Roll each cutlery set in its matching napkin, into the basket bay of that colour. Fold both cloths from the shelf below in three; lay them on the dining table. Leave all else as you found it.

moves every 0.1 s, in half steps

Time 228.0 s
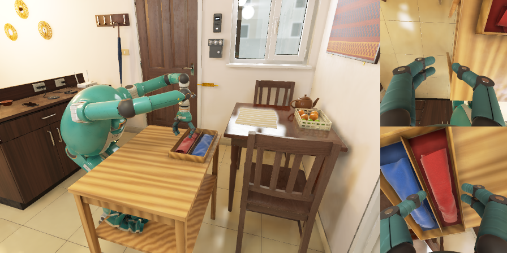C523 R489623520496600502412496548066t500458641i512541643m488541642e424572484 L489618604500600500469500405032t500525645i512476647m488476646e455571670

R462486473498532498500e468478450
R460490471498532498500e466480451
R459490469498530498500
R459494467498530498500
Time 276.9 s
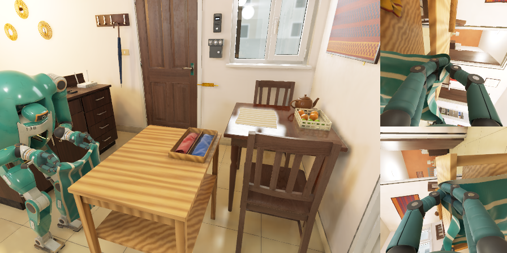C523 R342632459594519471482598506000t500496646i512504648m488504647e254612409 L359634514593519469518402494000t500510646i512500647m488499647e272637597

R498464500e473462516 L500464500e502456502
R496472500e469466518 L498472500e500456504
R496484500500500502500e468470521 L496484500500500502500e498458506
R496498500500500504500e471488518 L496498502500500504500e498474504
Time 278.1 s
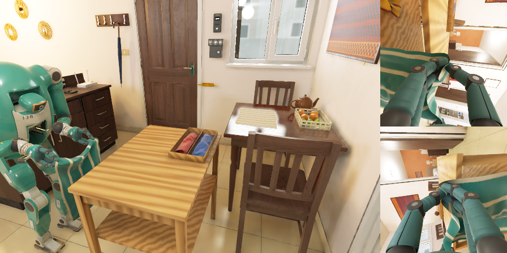C523 R341627459593521471480598506000t500496646i512504648m488504647e245605414 L358629514593521469520402493000t500510646i512500647m488499647e271627598

hold
hold
hold
hold
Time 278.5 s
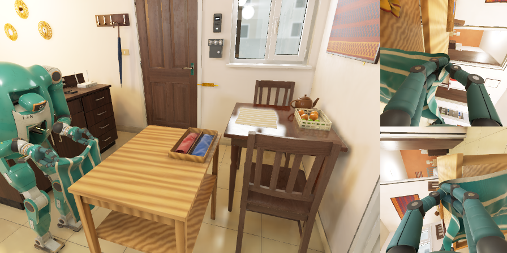C523 R341627459593521471480598506000t500496646i512504648m488504647e245605414 L358629514593521469520402493000t500510646i512500647m488499647e271627598

R504494496500500502500 L504492498500500502500
R505486490 L508484495
R511474483502500504500 L515472493502500506500
R514464475503502508500 L523462492503500508500
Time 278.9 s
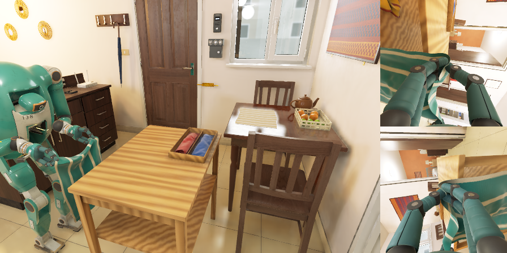C523 R342624457593523471478597507000t500496646i512504648m488504647e246603412 L360625514592524470522403493000t500510646i512500646m488499647e274627597

R518454471503502510500 L527452490503500510500
R520448468503500512500 L527446488505498512500
R520446470505500512500 L527442486505500512500
R520442474505500510500 L525440488503500512500
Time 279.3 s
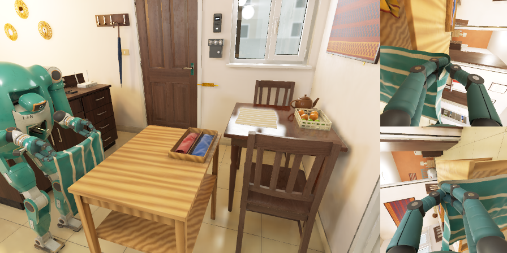C523 R346613450590532471470595510000t500496646i512504648m488504647e250595406 L366614511590532471530405490000t500510646i512500646m488499647e284627589

R521440480503500510500 L525440490503500510500
R523438484503502510500 L523440492503500510500
R521438488503502512500 L522440494505498510500
R519438492503500512500 L520438494505498510500e545482436
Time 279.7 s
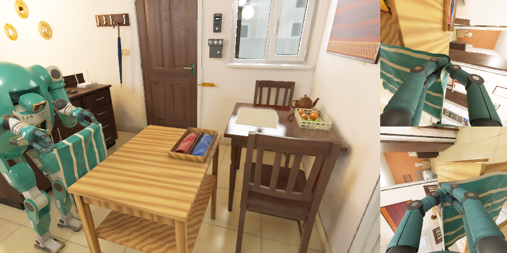C523 R351600447587540471462592512000t500496646i512504648m488504647e258586402 L371601509587540472538408488000t500510646i512500646m488499647e295625577

R518438495503500510500 L516436495503500512500e545478434
R518438495503500510500 L516436495503500510500e549474438
R518436495505500510500 L516436495503500508500e551468440
R517436493505500510500 L518438495503500508500e550464442
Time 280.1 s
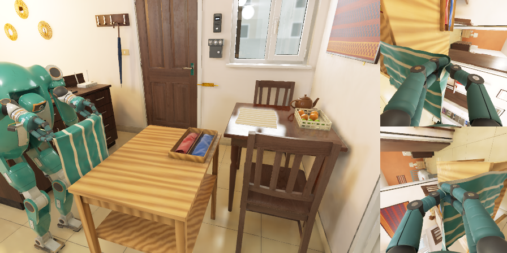C523 R354586446584547473455588515000t500496646i512504648m488504647e267577400 L375588508584547473545412485000t500510646i512500646m488499647e306620564

R519438492503500508500 L520438494503498508500
R521440492500500506500 L520440494502498506500
R523440492500500504500 L521440492502500504500
R525440492502502504500 L523442492
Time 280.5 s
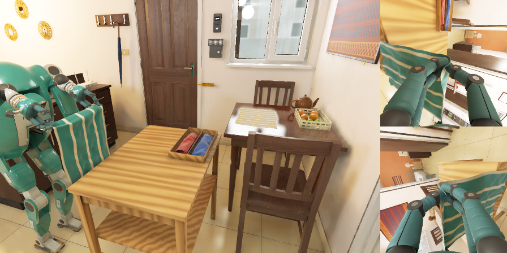C523 R359573444582551474451586516000t500495646i512504648m488504646e274568399 L379574506582552474549414484000t500510646i512500646m488499647e317610553

R523448492 L523448492500500502500
R519456492500500502500 L520456494e528462470
R514470495 L514468497
R510480497 L508480497500500500500
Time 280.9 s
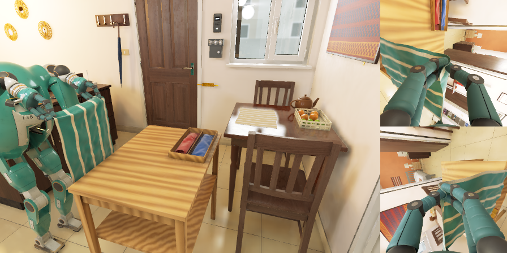C523 R363563443580553474449585517000t500495646i512504648m488504646e279562400 L383565505581553474550415484000t500510646i512500646m488499647e324602547

hold
L502498500
R500500498
hold
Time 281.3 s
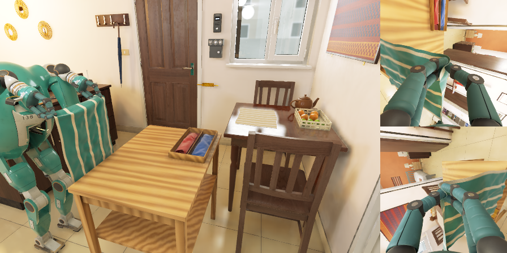C523 R364562443581553474450585517000t500495646i512504648m488504646e280561400 L384564505581553474550415484000t500510646i512500646m488499647e324601546

R500500500
hold
hold
hold
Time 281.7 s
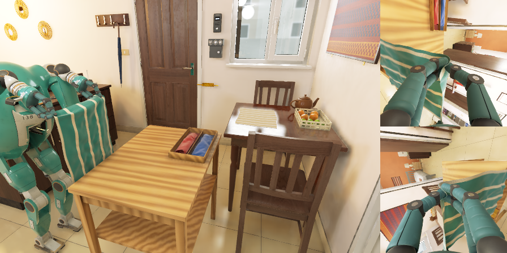C523 R364562443581553474450585517000t500495646i512504648m488504646e280561400 L384564505581553474550415484000t500510646i512500646m488499647e324601546

hold
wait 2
R506500498 L506500500
R512500495 L512500497
R521502492 L523500492
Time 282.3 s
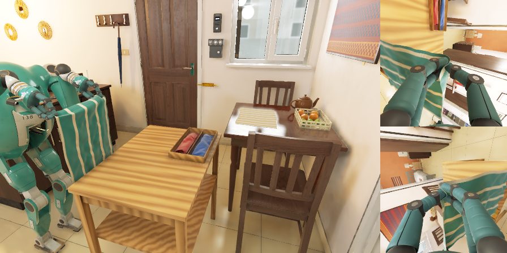C523 R365562442581553474450585517000t500495646i512504648m488504646e280561400 L385564505581553474550415484000t500510646i512500646m488499647e325601546

R533502489 L533500489e519488509
R541504487 L541502487e529484518
R545506486 L545504486e527486514
R547508484 L547508484500500500500e519488507
